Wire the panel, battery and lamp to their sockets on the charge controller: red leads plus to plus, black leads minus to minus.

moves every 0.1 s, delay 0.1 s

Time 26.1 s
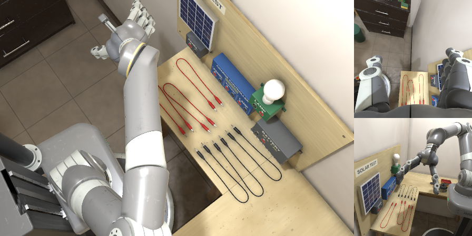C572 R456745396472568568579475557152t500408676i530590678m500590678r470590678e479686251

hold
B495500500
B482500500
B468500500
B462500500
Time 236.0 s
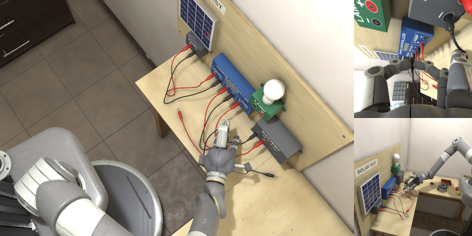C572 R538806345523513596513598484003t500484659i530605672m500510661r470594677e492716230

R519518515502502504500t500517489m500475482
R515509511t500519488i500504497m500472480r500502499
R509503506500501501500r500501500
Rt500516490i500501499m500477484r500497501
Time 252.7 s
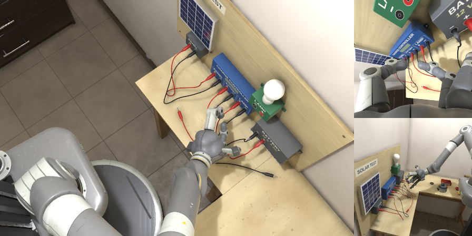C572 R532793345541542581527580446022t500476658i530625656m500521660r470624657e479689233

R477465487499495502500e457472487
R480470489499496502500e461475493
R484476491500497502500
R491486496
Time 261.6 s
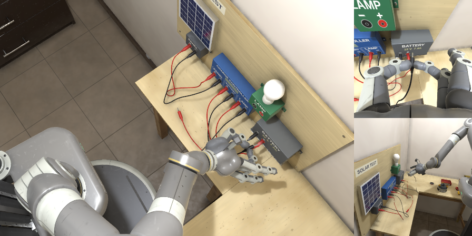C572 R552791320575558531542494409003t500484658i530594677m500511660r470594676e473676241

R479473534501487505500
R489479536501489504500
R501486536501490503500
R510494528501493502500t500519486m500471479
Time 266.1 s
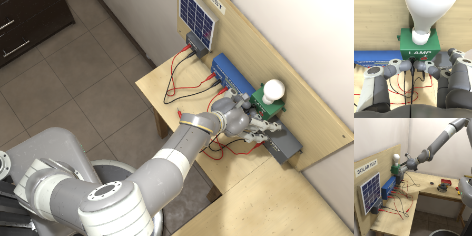C572 R554779349566563542554500416003t500485657i530594677m500511661r470594676e471664263

hold
hold
hold
R500500500t500510494m500482489
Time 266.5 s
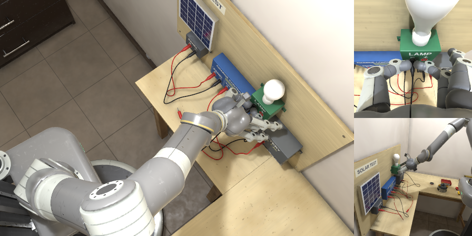C572 R554779349566563542554500416003t500485657i530594677m500511661r470594676e472664263

R499500499t500500499m500499500
R498501497500499500500t500498500m500501500
R495501495500498501500t500497500m500503500
R492501493501497501500t500496500m500505500
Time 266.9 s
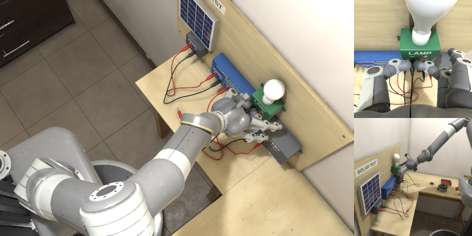C572 R554779348565563542555500416005t500483657i530594677m500511661r470594676e472664262

R491501492501496500500t500495500i500509496m500507500r500509496
R493503493500496500500t500498500i500517491m500505499r500516491
R496504496500497500500i500522486m500502499r500517490
R498505499i500519487r500516489
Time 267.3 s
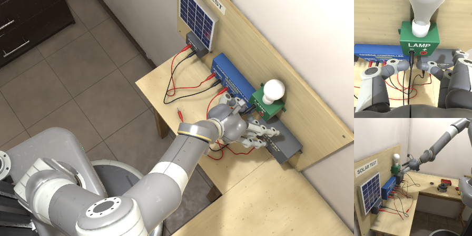C572 R550780345563563546559500419015t500480657i530606671m500518661r470605670e470665256

R499505499i500513490r500512492
Ri500507494r500509494
Ri500503497r500506495
Ri500505496r500504496
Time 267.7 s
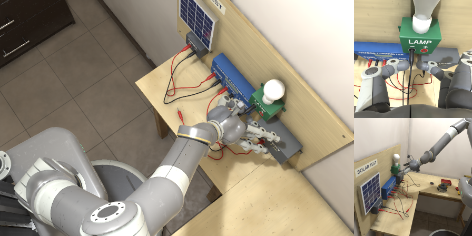C572 R550782345562563547559501420015t500480657i530621660m500518660r470620661e471667254

hold
Rt500504501i500503497m500496500
Rt500505501i500501499m500495500
Rm500495500r500501500
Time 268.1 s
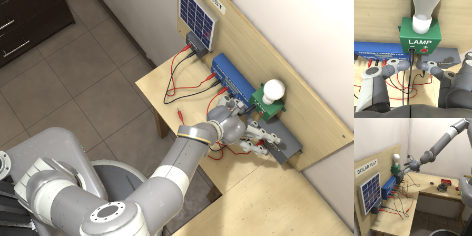C572 R550782345562563547559501420011t500481658i530624657m500516660r470624657e471667254

Rt500499500m500495500
Rm500495500
Rm500495500
Rt500503499i500499501m500496498r500499501
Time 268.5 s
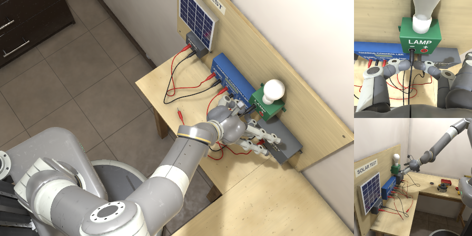C572 R550782345562563547559501420005t500482658i530625657m500510660r470625657e471667254

Rt500511495i500495504m500487492r500496503
Rt500518490i500493506m500477483r500493506
Rt500523485i500493506m500469475r500493506
Rt500523485i500492506r500492506
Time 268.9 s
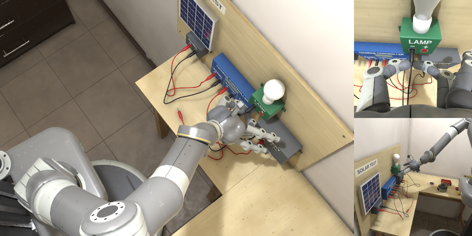C572 R550781345562563547559501420003t500483659i530620661m500509661r470620661e471667254

Rt500523484i500492506m500468474r500492506
Rt500523484i500492506r500492506
R502500501i500492505m500467473r500492505
R504500502i500492505r500493505
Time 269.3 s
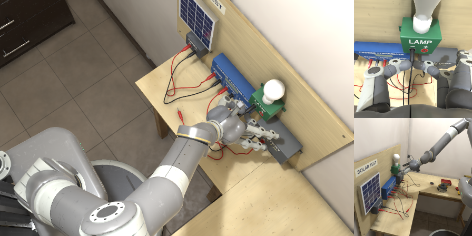C572 R549781345562563547560501420003t500484659i530610668m500510661r470611668e471667254

R505500504
R507500505t500523484i500494503r500496502
R508500505r500501499
R508500505i500496502r500502499
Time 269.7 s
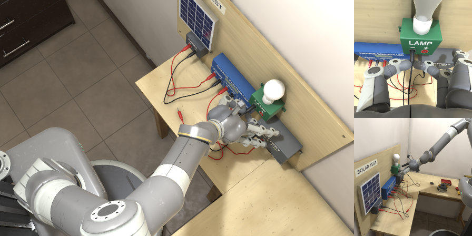C572 R550781346562563547560501420003t500484659i530602673m500510661r470604673e472667255

R509500506i500496502r500498501
R510500506i500496502r500498501
hold
Ri500497501r500499500
hold
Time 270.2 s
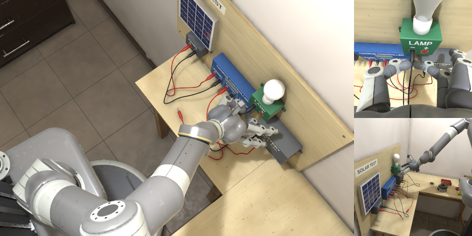C572 R550781346562563547560501420003t500484659i530596676m500510661r470603673e472667255

Rr500497502
R509500506m500467474r500497502
R504500503t500516489i500508496m500476482r500504498
R500500499t500503496i500517491m500495493r500516489
R499501499t500494500i500527483m500510499r500517488
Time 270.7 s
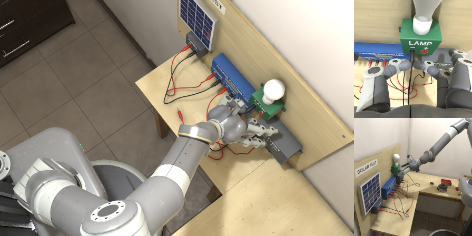C572 R550781346562563547559501420003t500484659i530599674m500510661r470603673e472667255

Rt500492500i500522484m500512499r500513490
Rt500492500i500512490m500512502r500511491
R497498499t500496500i500505496m500505501
R487493494500499500500i500503497
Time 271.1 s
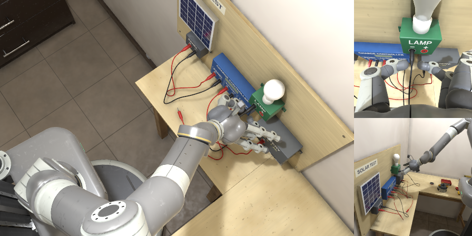C572 R550782346562563547559501420021t500477658i530620661m500521660r470622659e472667255

R475487489i500504496
R463486495500499500500i500502498
R455490506500498500500e474485502
R455500520e489490512
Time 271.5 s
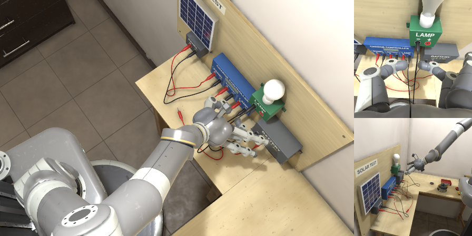C572 R537776343562563547561500420022t500476658i530624657m500521660r470624657e462661253

R459509530499498502500e504494524
R462516535499497507500
R463519532499495510500
R469522522501490510500
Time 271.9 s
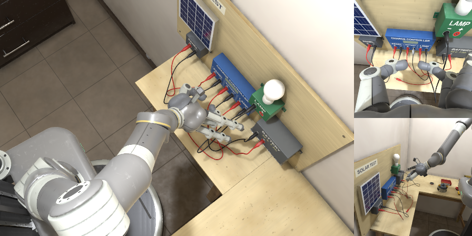C572 R519781356556567549563504423022t500476658i530625657m500521660r470624657e461658262

R476524513503486508500
R484526506505483505500e536538467
R488526503506482502500e536546460
R489526502506482499500e534555456
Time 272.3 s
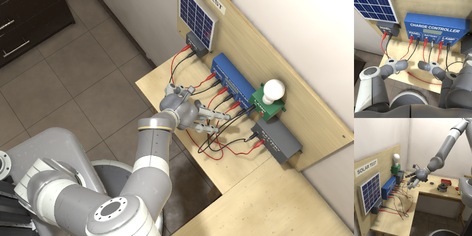C572 R509792362538569562578513438022t500476658i530625657m500521660r470624657e474668257

R489527500506482497500e528558458
R486528499505483495500
R483529498503484492500
R478530497499488489500
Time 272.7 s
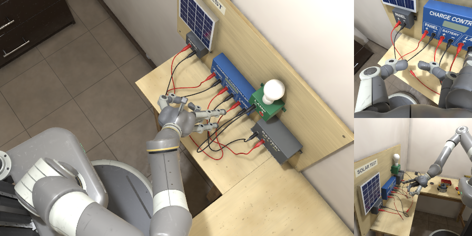C572 R503804363523562575592511462022t500476658i530625657m500521660r470624657e486692240

R478533496496492487500
R482540497495495487500
R489547497495498489500
R501549500496499493500
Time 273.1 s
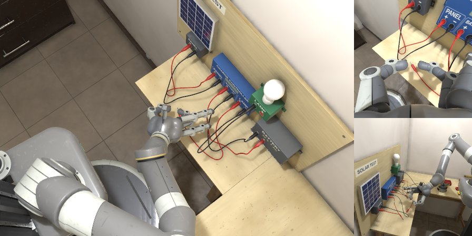C572 R494820362526561575596491473022t500476658i530625657m500521660r470624657e495706242

R509545504497499496500
R512532505498499498500
R512519505499499500500
R508509504
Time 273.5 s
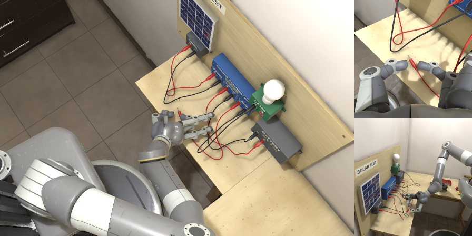C572 R498837363529561574596485475022t500476658i530625657m500521660r470624657e504724248

R503503502
hold
hold
R500500500
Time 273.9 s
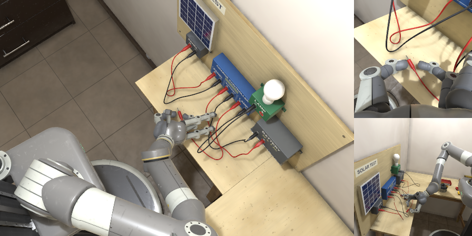C572 R500839364528562573596485476022t500476658i530625657m500521660r470624657e504725249

R500500500500499500500
R500500500
R501501500500501500500
R502503501499502500500
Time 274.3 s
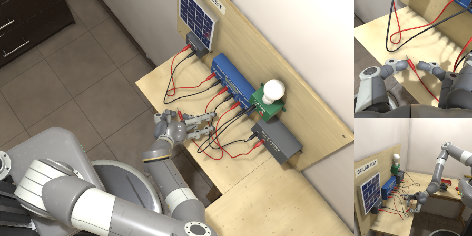C572 R500839364528562574596485476022t500476658i530625657m500521660r470624657e504725249

R502505501499503499500
R502505501499503499500
R502505501
R502505501
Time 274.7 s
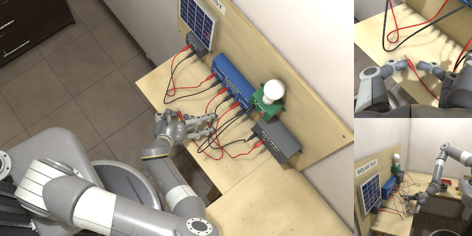C572 R501841365531562572595484473022t500476658i530625657m500521660r470624657e505727251

R501506501
R501506501
R502505501
R502505501
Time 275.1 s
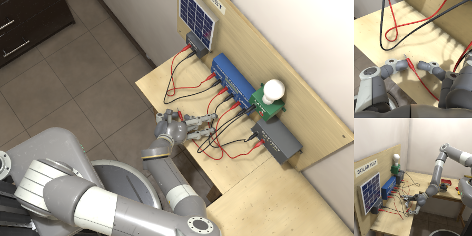C572 R501843365531562572595484473022t500476658i530625657m500521660r470624657e506729252

R501504501
R501504501
hold
R500500500500500500500
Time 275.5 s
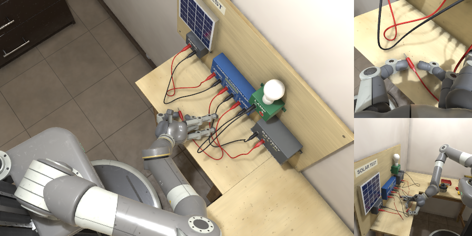C572 R502845365531562572595484473022t500476658i530625656m500521660r470625657e506731252

hold
hold
Rt500501500
Ri500499501
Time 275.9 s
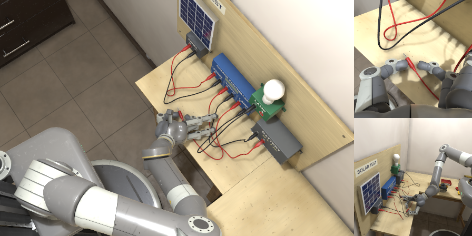C572 R502845365531562572595483473022t500476658i530625656m500521660r470625657e506731252

hold
hold
Rr500501500
hold
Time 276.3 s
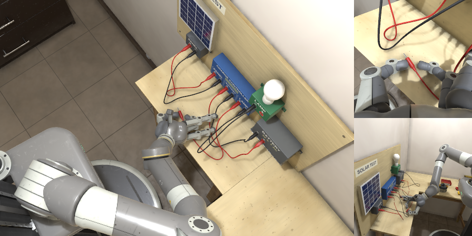C572 R502845365531562572595483473021t500477658i530625657m500521660r470625657e506731252

hold
R501502502501493501500t500503500m500497500r500499501
R502504503501486501500t500505500m500495500
R503504501500483500500m500495500
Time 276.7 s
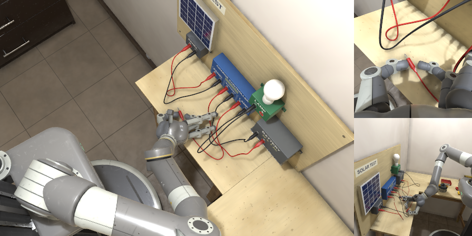C572 R501845366526562574597484480019t500478658i530625657m500520660r470625657e506730251

R503504500500483500500t500504500m500495500
R502504500500482500500t500504500m500495500
R502504499499483500500i500499501m500495500
R502504498499489500500t500504500m500495500
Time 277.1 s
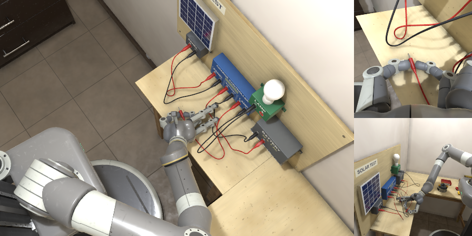C572 R502845367507562578599484504008t500482658i530627655m500514660r470626656e504730246

Rt500504500m500495500
Rt500500499m500499499
R500503501t500508495i500494505m500487492r500497503
R500499501t500516490i500493507m500475483r500494506
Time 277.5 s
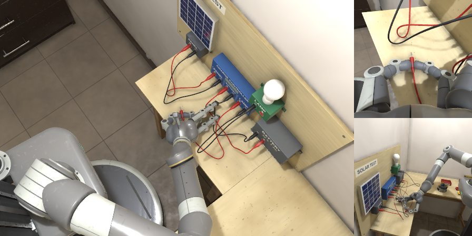C572 R502845366503562578598484510004t500484658i530628654m500511660r470626656e502733242

R499495500t500521486m500468476r500491508
R497492500t500522485i500493506r500490508
R495491498i500493506m500468476r500490508
R495491497t500522485i500493506m500470478r500492506
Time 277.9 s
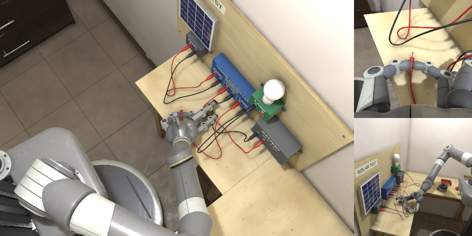C572 R501843366502562578598484510003t500483659i530622659m500510660r470616665e502730241

R496492498t500519487i500492506m500474482r500492505
R498495499t500516489i500492506m500478486r500492505
Rt500513492i500492506m500483490
Ri500492505r500494503
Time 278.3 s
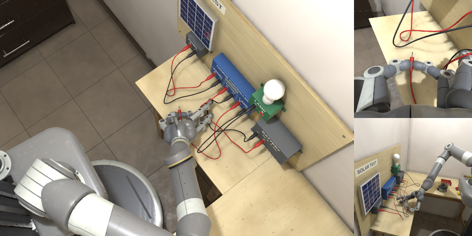C572 R500840365502563578598484510003t500483660i530614665m500510660r470606671e501727240

Ri500492505
Ri500492505r500496502
Ri500492505r500496502
R498500499t500516490i500492505m500478486
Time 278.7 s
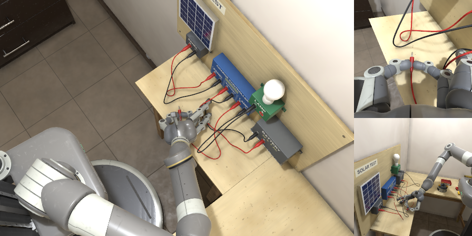C572 R500840365502562578598484510003t500484660i530609669m500510660r470601674e501727240

R490498491500500501500t500518488i500492505m500475483
R482495483500501501500t500520486m500472480r500498501
R475485477501502501500t500522484m500470477r500498501
R474475477501502502500t500524483i500496502m500467474
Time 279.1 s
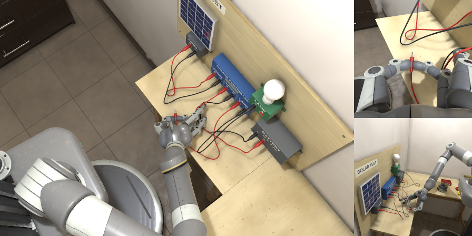C572 R495838360503562578598485509003t500484660i530604672m500510661r470598675e498726237

R481463485500502503500t500522484m500470477r500498501
R492453495501502503500t500524482i500497501m500467474
R503450501502505505500i500495502
R511451501504508508500i500495503r500499500
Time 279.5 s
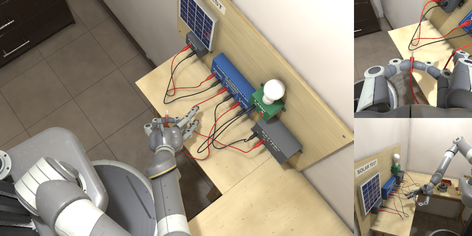C572 R489820355503561579599489504003t500484660i530602673m500510661r470597676e489711229

R516458498505510510500i500494503
R519465496506511511500
R521471495506512512500i500498501r500499500
R522473494506513512500i500498500
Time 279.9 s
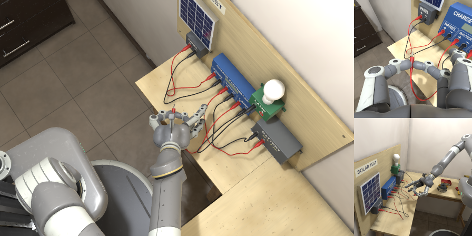C572 R495803353507557582599505488003t500484660i530596676m500510661r470596676e477705219

R522471492506513511500
R522468490505514510500
R522463489503515509500
R523460489503515509500
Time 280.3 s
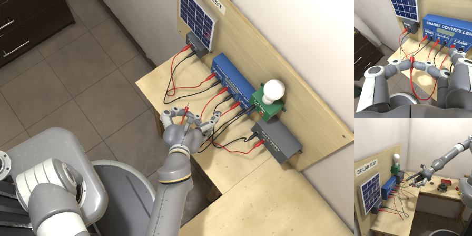C572 R505789349515553583592523469003t500484660i530594676m500510661r470595676e467703212

R524464491503515508500
R525470493502516508500
R526477495502515509500
R527483496503515510500
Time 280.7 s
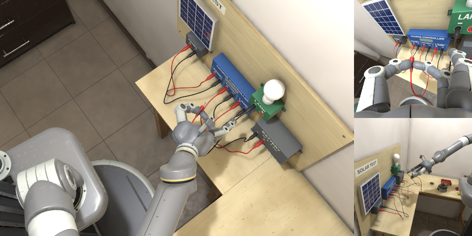C572 R516774345527554580578536449003t500484660i530594676m500510661r470595676e457690214

R532491491503515510500
R537498486503513509500
R541507483503511507500
R543515481502509505500
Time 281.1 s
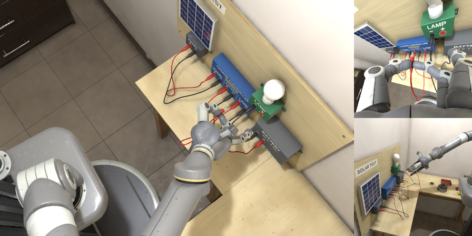C572 R531771340535555576560549437003t500484660i530594676m500510661r470595676e456684218

R542518486501506504500
R538517494500504502500
R529513502500503501500
R519507506500502501500
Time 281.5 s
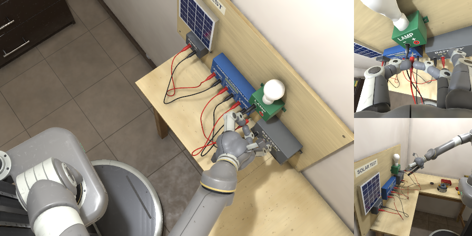C572 R549779335538555574552553433003t500484660i530594676m500510661r470595676e465691218

R509503504
R503500502t500523483i500499501m500468476r500499500
Rt500520486i500496502m500473481r500496502
Rt500517489i500493503m500477485r500493503
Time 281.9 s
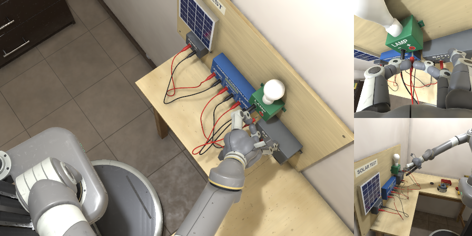C572 R553780337539556574551554433003t500484660i530594676m500510661r470594676e470692221

Rt500513491i500495502m500482489r500495502
Ri500499500r500499500
Ri500503499r500503499
hold
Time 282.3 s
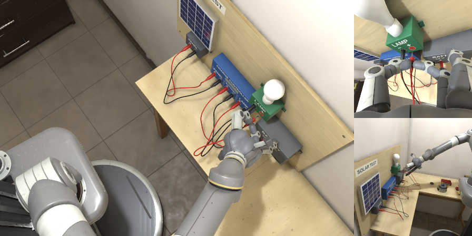C572 R553780337539556573551554433003t500484660i530589678m500510661r470589678e470692221

Ri500504499r500504499
R500500501
R501500502
R503500503
R504500503
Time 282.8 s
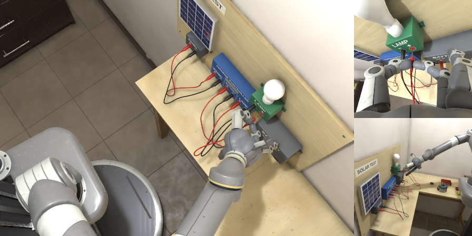C572 R553780337539556573551554433003t500484660i530594677m500510661r470594677e470692221

R504500503
R504500503
R503500503
R502500502
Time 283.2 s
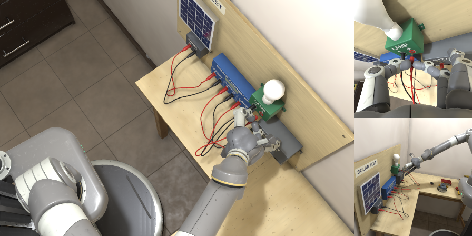C572 R555780339539556573551554433003t500484660i530594677m500510661r470594677e472692223

R502500501
hold
hold
hold
